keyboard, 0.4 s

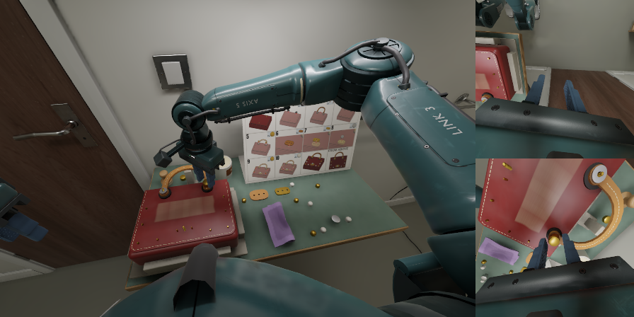R -89 360 299, 0 100 0, -83 0 56, 30. L -393 308 129, -1 100 1, -100 -1 -2, 39. Base. Head -10 43. Camera 481, 0 68 73, 100 0 0

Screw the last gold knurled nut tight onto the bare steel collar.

R> d40 r24 s3 q7 L> d39 f1 w55 q8 x8
